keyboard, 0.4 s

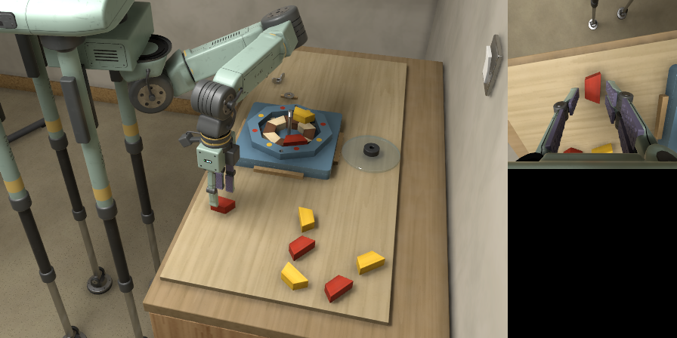R -80 846 914, 0 100 0, 39 0 92, 45. Base. Camera 1771, 0 65 76, 100 0 0

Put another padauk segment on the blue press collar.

> d1 f11 e1
